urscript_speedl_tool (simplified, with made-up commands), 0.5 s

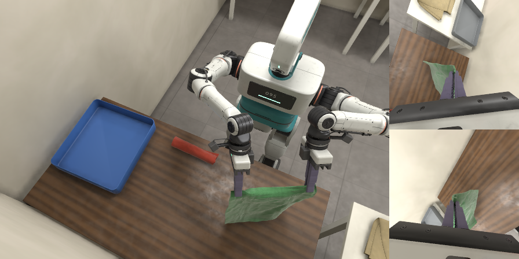R 127 945 277, 3 84 -55, -3 55 84, 4. L 367 933 288, 3 84 -55, 4 -55 -84, 4. Base. Camera 1371, -2 87 48, 100 2 0

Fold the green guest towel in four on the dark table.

right: speedl(in_tool([0.002, -0.006, -0.004, 0.02, 0.00, -0.01]), a=5)
right: rq_move(255)
left: speedl(in_tool([-0.002, 0.005, -0.004, -0.01, 0.00, 0.00]), a=5)
left: rq_move(243)
set_base([0.000, 0.000, 0.000])
